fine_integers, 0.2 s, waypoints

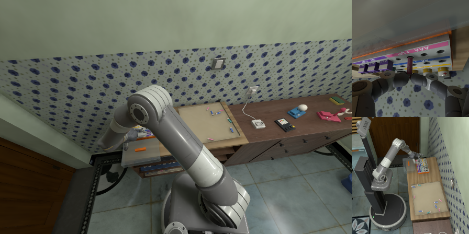R 456 459 922, 70 -20 -69, 26 96 -1, 3, tips 0 -15 158, 30 116 164, 0 11 161, -30 116 164. Base. Camera 16 162 1652, 62 4 -78, 7 -100 0
45568,45856,92190,3074,23145,-1442,297,0,-1535,15795,3034,11605,16395,0,1092,16081,-3034,11620,16388,0,0,0

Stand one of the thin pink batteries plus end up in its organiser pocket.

45302,45851,91904,3003,22683,-1527,0,0,-1384,15705,3034,11639,16399,0,960,16030,-3034,11675,16333,9,0,2
